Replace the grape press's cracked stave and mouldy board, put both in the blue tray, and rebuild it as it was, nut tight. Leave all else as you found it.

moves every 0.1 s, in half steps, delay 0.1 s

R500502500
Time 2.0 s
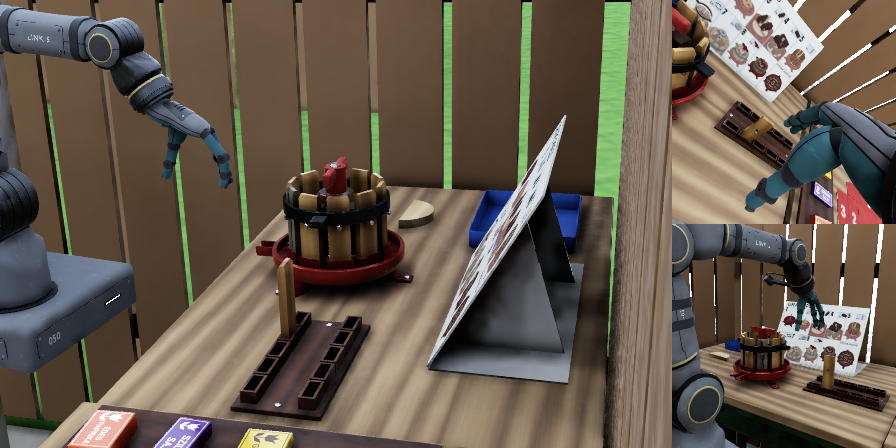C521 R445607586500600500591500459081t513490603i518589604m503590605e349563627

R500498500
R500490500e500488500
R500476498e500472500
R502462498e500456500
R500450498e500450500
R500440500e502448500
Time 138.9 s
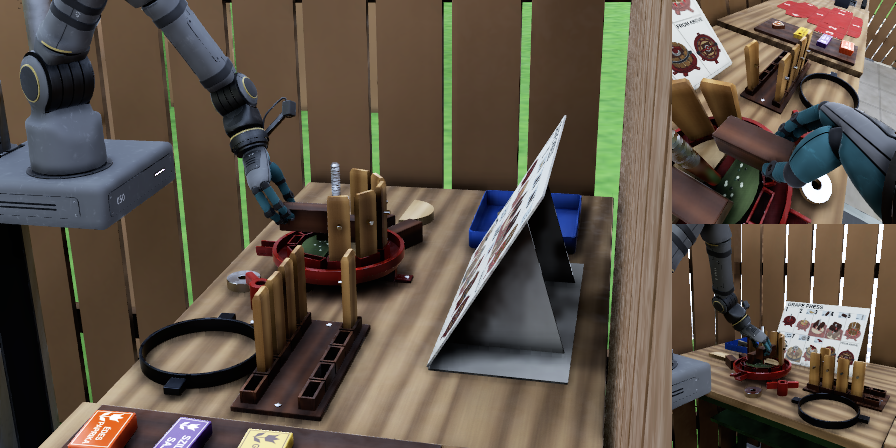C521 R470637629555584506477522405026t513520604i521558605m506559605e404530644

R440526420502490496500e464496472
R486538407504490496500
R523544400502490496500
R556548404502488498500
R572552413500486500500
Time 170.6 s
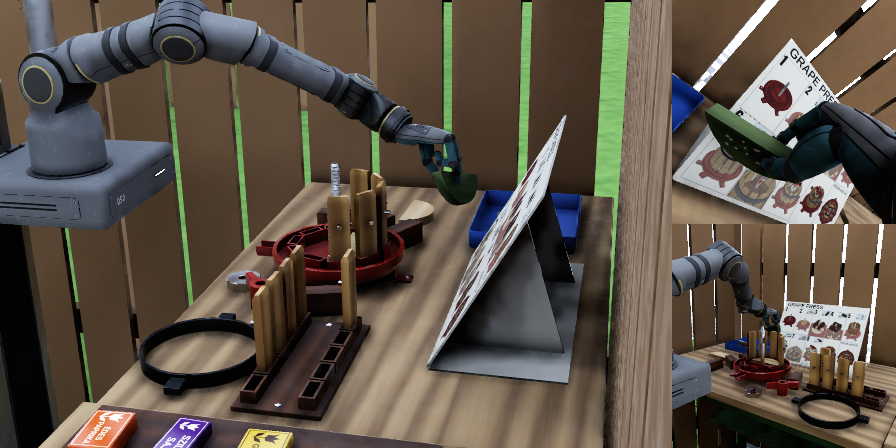C521 R543630641535591479579460454007t516523605i517548606m505538552e435565646

hold
hold
B502503500
B508511500
B517523500
B525535500
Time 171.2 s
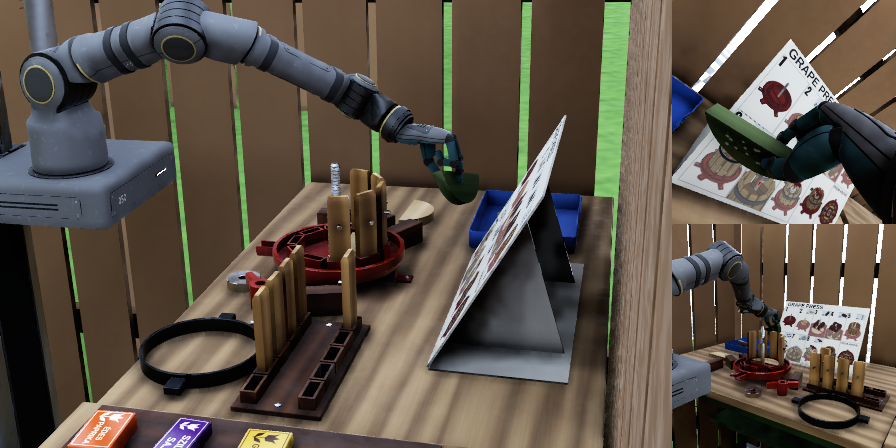C521 R546630643535591480579459454007t516523605i517548606m505538552e440565649

B531543500
R502502502 B534548500
B536549500
B534547500
B530541500
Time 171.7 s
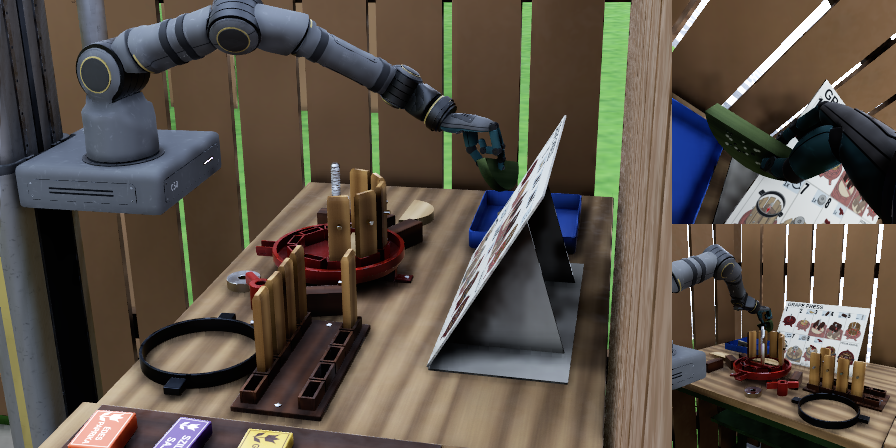C521 R569630662535591479579459454007t516523605i517548606m505538552e463565668

B524533500
B516522500
B507510500
hold
hold
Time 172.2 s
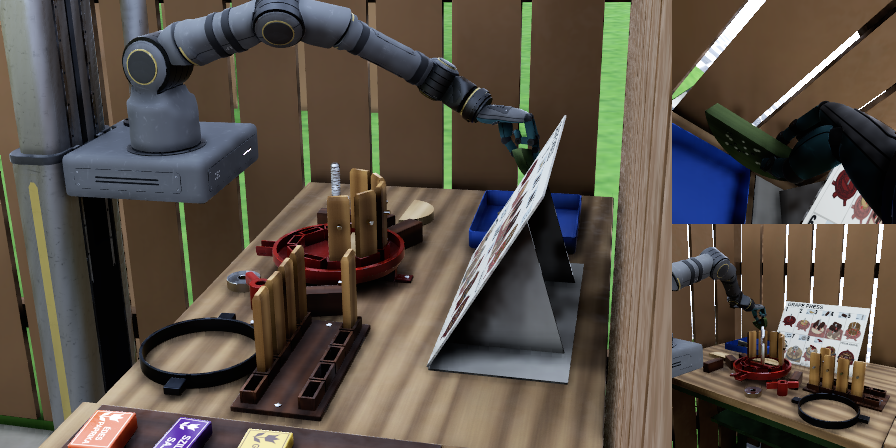C521 R581630671535591479579459454007t516523605i517548606m505538552e473565675

Rt504518494
hold
hold
R498524496
R495552492
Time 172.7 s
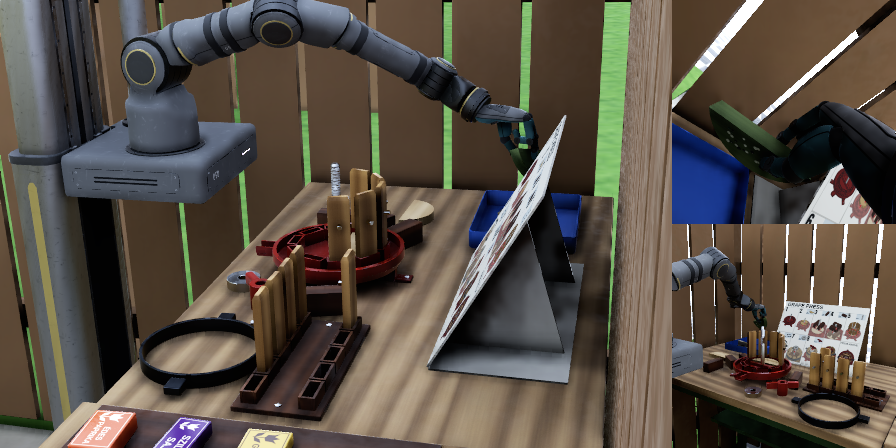C521 R581630671535591479579459454007t518523605i517548606m505538552e473565675

R493584488
R491598487
R491592487
R493572486500502500500
R495542490
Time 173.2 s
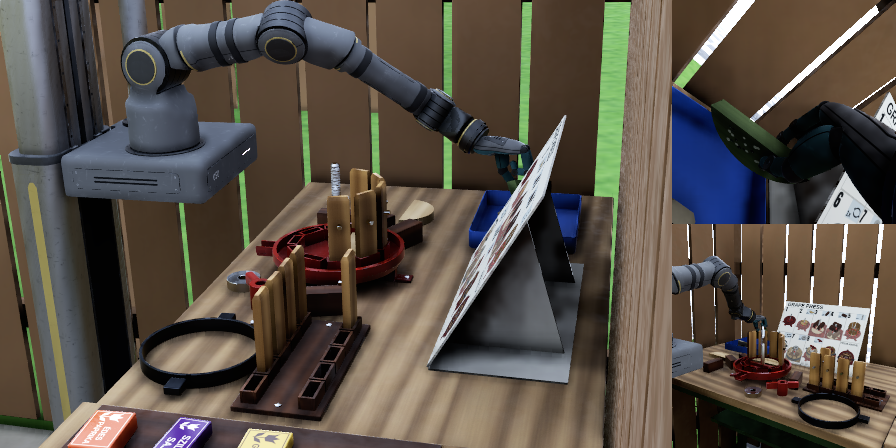C521 R580647668535591479579459454007t518523605i517548606m505538552e476575675

R498520496
hold
hold
Rt500518494
R500504500
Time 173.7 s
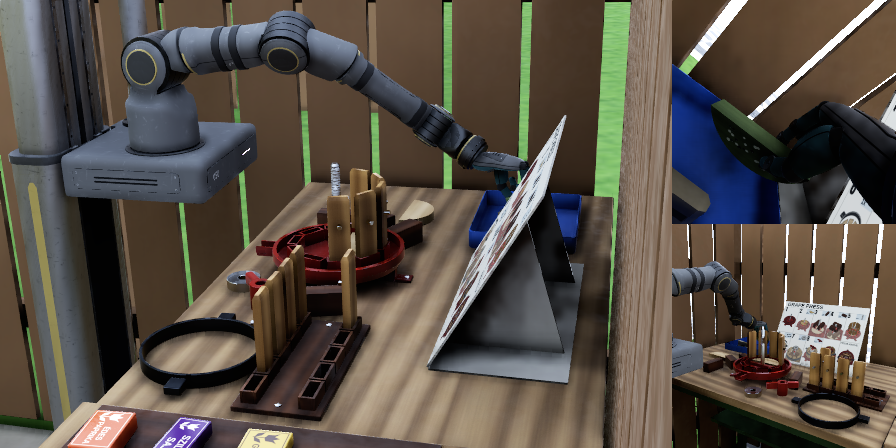C521 R579651667535591479578459453007t518523605i517548606m505538552e476576675

R500516500
R500528500
R500534498
R500530498
R500520498
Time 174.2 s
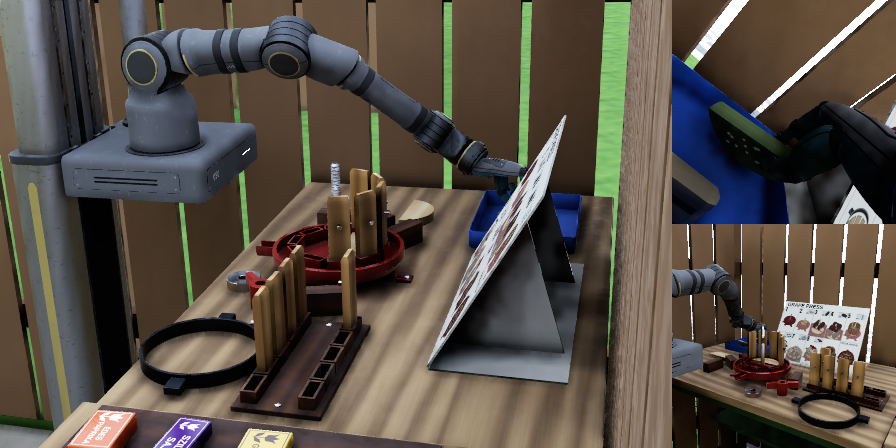C521 R579655667535591479578459453007t517523605i517548606m505538552e477580676

R500510500500498500500
hold
hold
hold
Rt501509498i499490496
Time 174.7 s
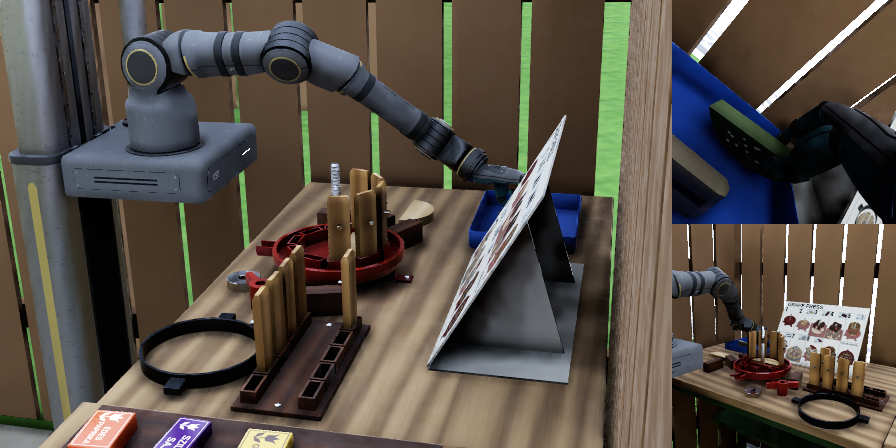C521 R579657667535591479579459454007t517523605i517548606m505538552e477581676

Rt501500500i500499500
Rt500499500i500501500
Rt500499500i501502500
Rt500498500
Rt500498500i501502500
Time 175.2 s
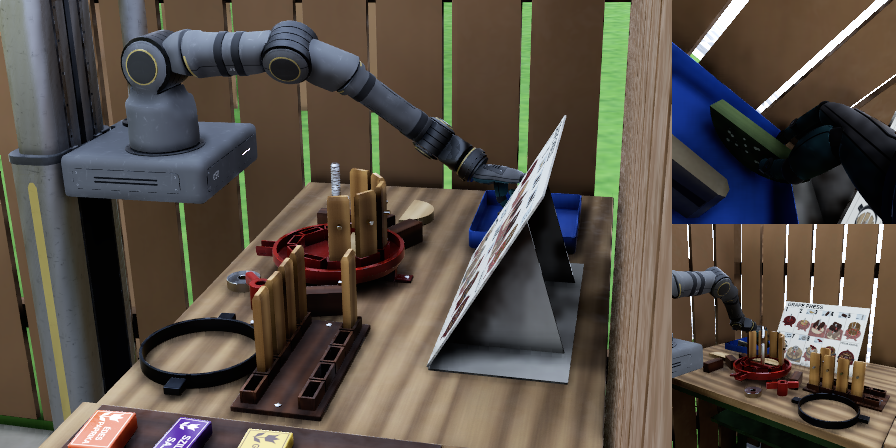C521 R579657667535591479579459454011t517520605i517550606m505538552e477581676

Rt498493499i499511499m500499504
Rt497490499i497515499m500500505
Rt497492500i497512499m500500506
Ri497506499m500500505
Rt498498500i498502500m500500504
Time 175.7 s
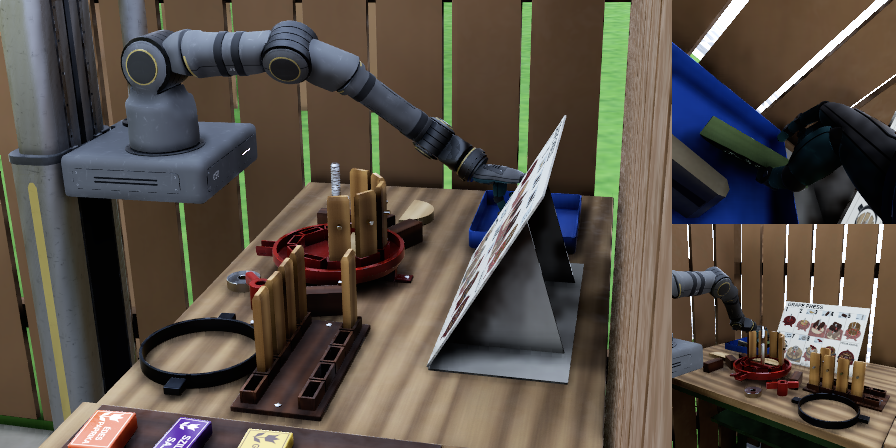C521 R579657667535591479579459454028t514510605i515564605m505537559e477581676

Ri498500500m500499503
Rt499500500
hold
Rm500500501
hold
R496504502
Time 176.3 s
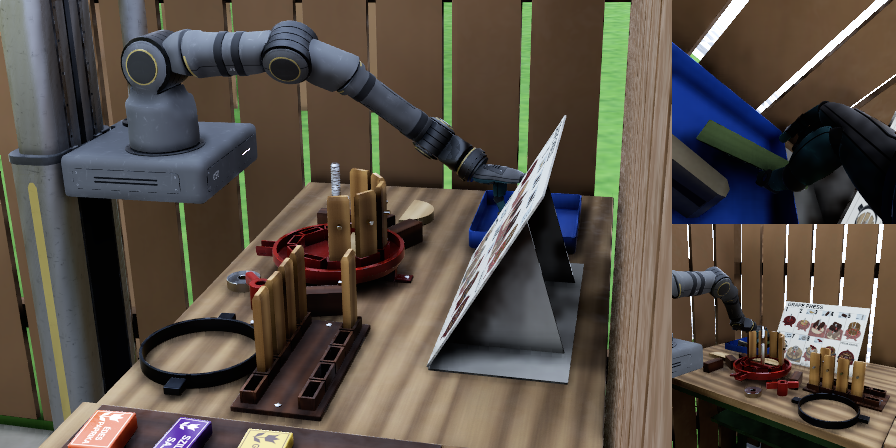C521 R579657667535591479579459454028t513510605i513565605m505536562e477581676

R488508507
R485514509
R481520509
R481524509
R481526509
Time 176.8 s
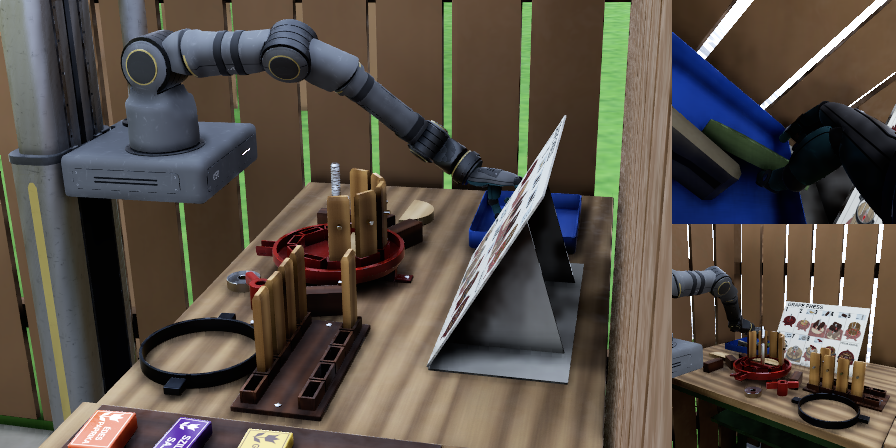C521 R576660669535591479579459454028t513510605i513565605m505536562e477580676

R481522511t500501500
R477518514t500503500e497498492
R477500514t500504500e495486488
R483476509
R490450507
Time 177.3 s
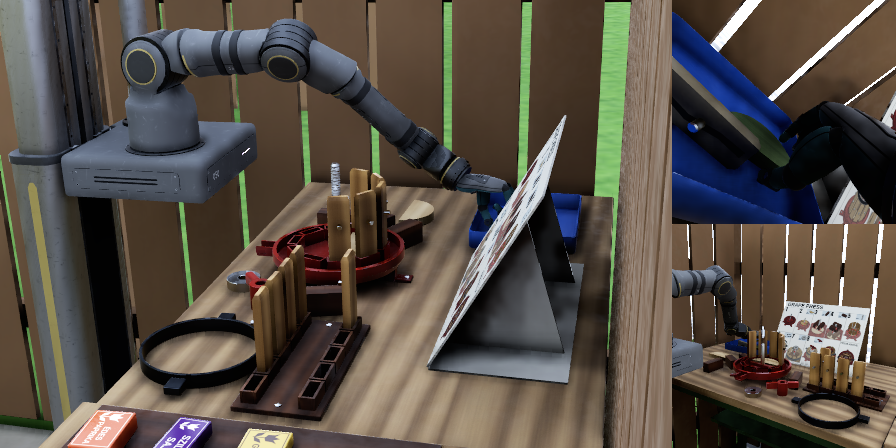C521 R572661672535591479579459454025t513513605i513565605m505536562e476578674

R496428502
R498418500
R498414500
R500420500
R500428498
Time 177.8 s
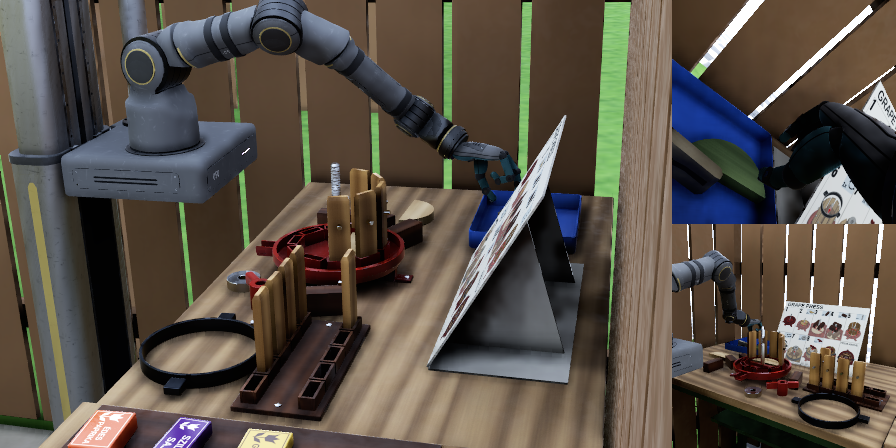C521 R571643672535591479579459454024t513513605i513565605m505536562e472565673

R500448498
hold
hold
R500500500
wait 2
B498497500
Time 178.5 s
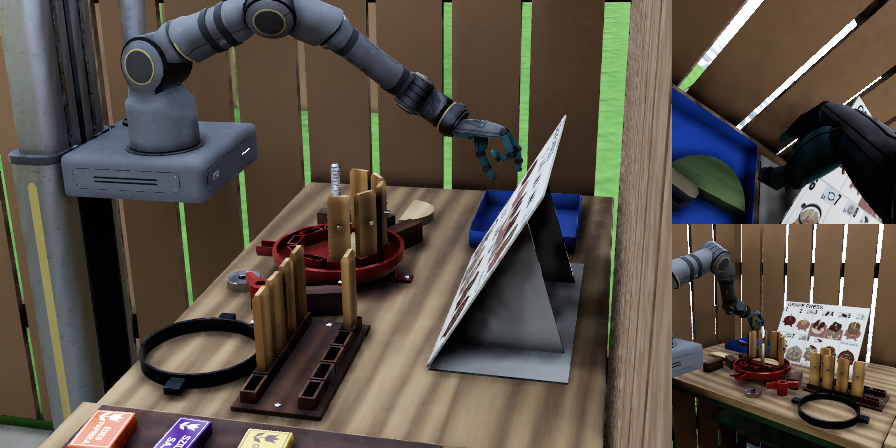C521 R571636672535591479579459454024t513513605i513565605m505536562e471560673

B492489500
B484477500
B475466499
B469457499
B466452499
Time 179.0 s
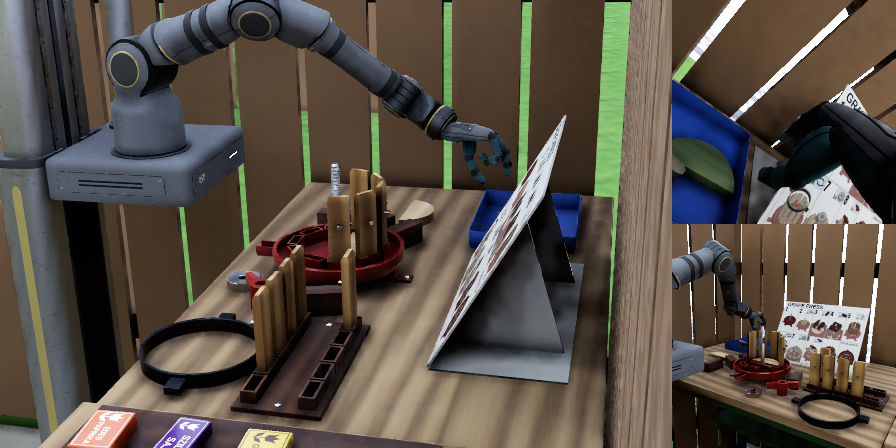C521 R558637662535591479579459453024t513513605i513565605m505536562e458560663

B465451500
B466453500
B470458500
B476467499
B484477499
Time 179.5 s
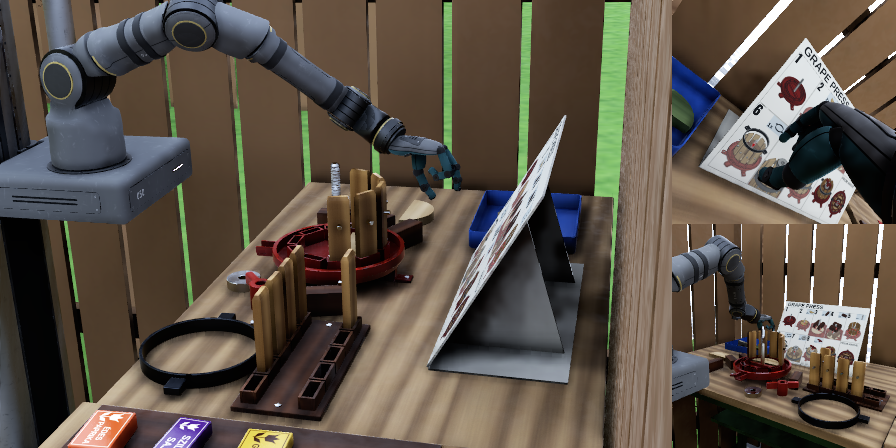C521 R537636645535591479578459453024t513513605i513565605m505536562e435560645

B492489500
hold
hold
hold
hold
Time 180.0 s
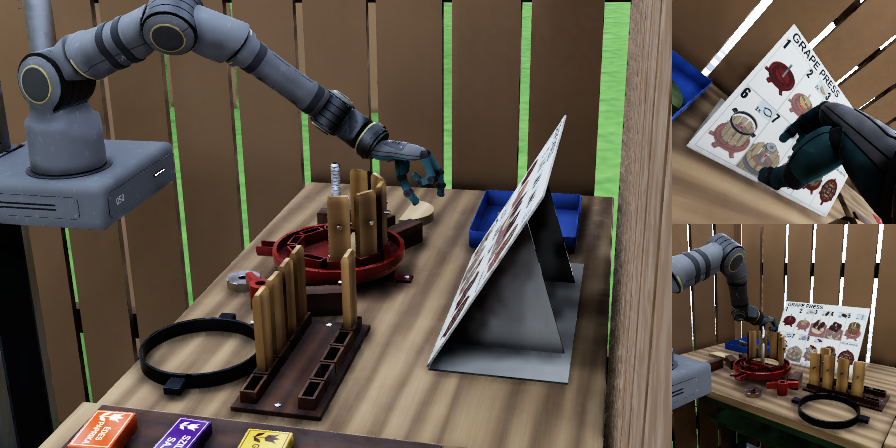C521 R533637642535591479579459453024t513513605i513565605m505536562e433560643

hold
R502510522504498502500t500498500i500502500
R505520546508496503500t500493500i500508500
R508532578515492507500t500487500i500513500
R509540594519488509500i500511500
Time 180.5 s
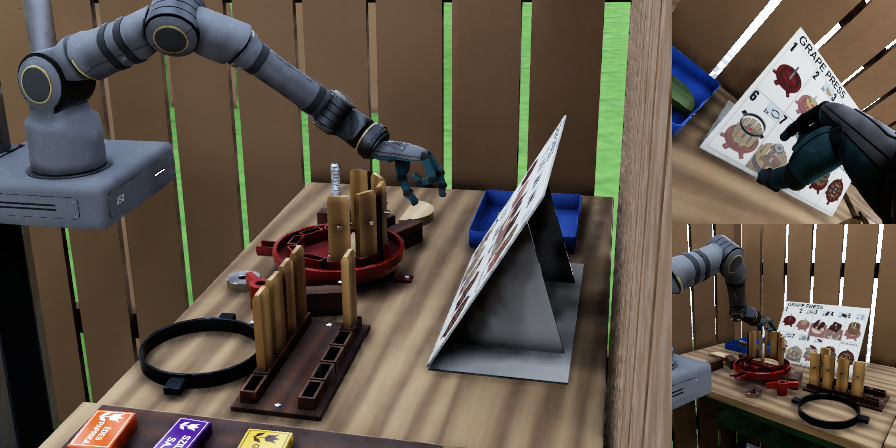C521 R534639649534593484580463453034t513507605i512572605m505536562e434562645

R508546608523486510500
R508546610527484510500
R508546612531484510500i500501500e517538519
R506546610533484512500e515542515
R502548610535484512500
